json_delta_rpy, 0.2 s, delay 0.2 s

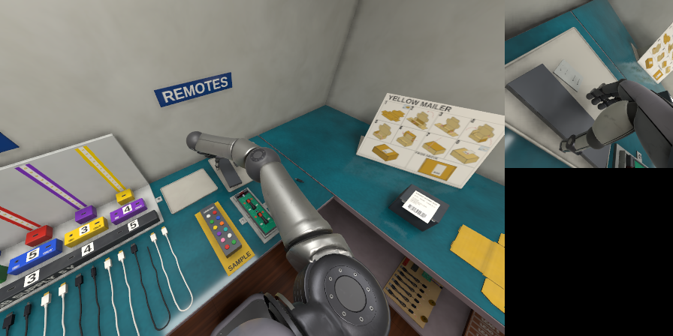R 612 -265 45, -1 1 -100, -16 -99 -1, 70, tips 13 -2 105, 17 81 106, 3 81 105, -11 81 102. Base. Head -36 47. Camera 116 -49 591, 55 -40 -73, -59 -81 0

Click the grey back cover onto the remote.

{"arm": {"position": {"x": 0.6, "y": -1.1, "z": -10.3}, "rotation": {"roll": 0.3, "pitch": -0.1, "yaw": 0.0}}}
